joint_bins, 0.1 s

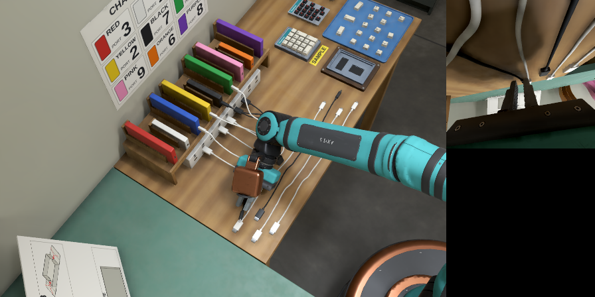R joints 10 6 117 -128 -76 59, 647 69 22, 1 77 -64, -100 2 0, 13. Camera 380 472 1199, 30 -39 -87, -86 -51 -6

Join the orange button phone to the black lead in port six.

128 128 128 128 128 128 30
